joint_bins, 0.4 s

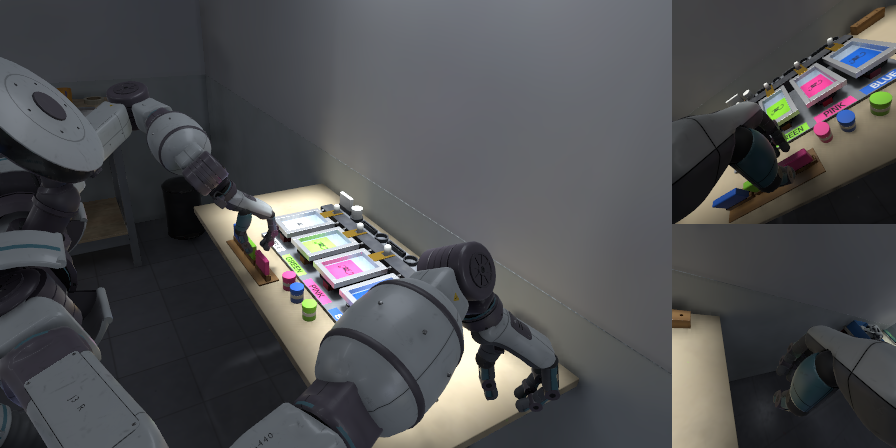R joints 143 79 -98 100 62 -84 64, 724 -616 1035, 0 0 -100, 72 -70 0, 26, tips 21 35 153, 34 81 154, 9 81 154. L joints 147 52 -108 139 62 -78 91, 590 117 962, 0 0 -100, -100 0 0, 27, tips 22 -35 153, 30 -82 154, 6 -82 154. Torso joints 336. Base. Camera 189 -932 1616, 47 75 -46, 86 -51 4

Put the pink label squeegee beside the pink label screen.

128 128 128 128 128 128 128 56 128 128 128 128 128 128 128 128 128 126 127 127 127 126 128 129 59 128 128 128 128 128 128 128 128 128 128 128 128 128
